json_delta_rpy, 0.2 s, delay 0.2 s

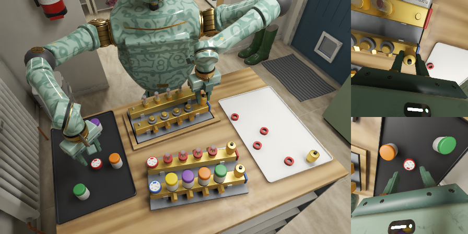R 627 -259 84, 0 -1 -100, 78 -63 0, 54. L 430 155 95, 0 0 -100, -26 97 0, 30. Base. Camera 1056 15 767, -63 3 -78, 10 99 -4

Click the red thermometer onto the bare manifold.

{"left": {"rotation": {"roll": 0.0, "pitch": 0.0, "yaw": -18.0}, "grip": 0.00}}
